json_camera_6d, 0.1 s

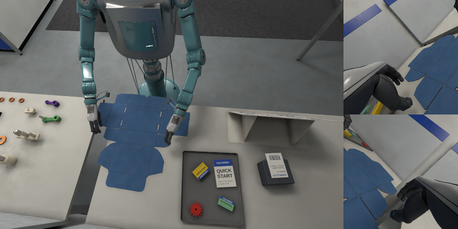R -401 75 1002, 8 77 64, 7 63 -77, 36, tips 15 21 125, 21 72 125, 4 72 125. L -8 122 955, -12 75 65, 36 -58 73, 47, tips 15 -16 124, 21 -78 125, 4 -78 126. Base. Camera 1791, -5 -44 -90
{"right": {"position": [-0.401, 0.075, 1.002], "rotation": [0.994, -0.107, 0.005, 0.071, 0.633, -0.771], "gripper": 0.036, "thumb": [0.015, 0.021, 0.125], "index": [0.021, 0.072, 0.125], "middle": [0.004, 0.072, 0.125]}, "left": {"position": [-0.008, 0.122, 0.955], "rotation": [-0.924, -0.322, 0.205, 0.364, -0.580, 0.729], "gripper": 0.047, "thumb": [0.015, -0.016, 0.124], "index": [0.021, -0.078, 0.125], "middle": [0.004, -0.078, 0.126]}, "base": [0.000, 0.000, 0.000]}

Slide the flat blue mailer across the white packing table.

{"right": {"position": [-0.401, 0.085, 1.025], "rotation": [0.994, -0.107, 0.005, 0.072, 0.633, -0.771], "gripper": 0.036, "thumb": [0.015, 0.021, 0.125], "index": [0.021, 0.072, 0.125], "middle": [0.004, 0.072, 0.125]}, "left": {"position": [-0.006, 0.134, 0.978], "rotation": [-0.924, -0.323, 0.204, 0.364, -0.581, 0.728], "gripper": 0.047, "thumb": [0.015, -0.016, 0.124], "index": [0.021, -0.078, 0.125], "middle": [0.004, -0.078, 0.126]}, "base": [0.000, 0.000, 0.000]}
